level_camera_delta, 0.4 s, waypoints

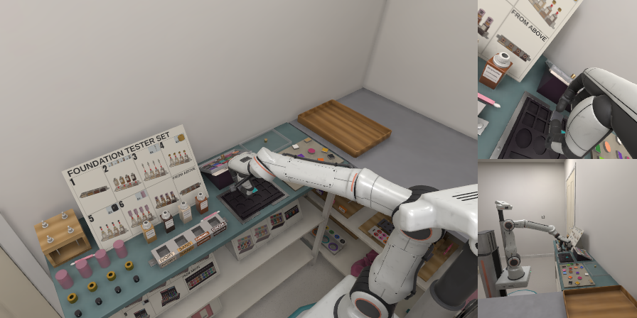R 11 869 834, 5 99 14, -51 -10 86, 9, tips 25 46 155, 25 87 157, 9 64 89, -15 61 79, -31 60 72. Base. Camera 930, 0 66 75, 100 0 0

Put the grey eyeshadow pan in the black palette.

R471535474500486501491t501508497i501493497m500500500r500501500l501500500 B500500500
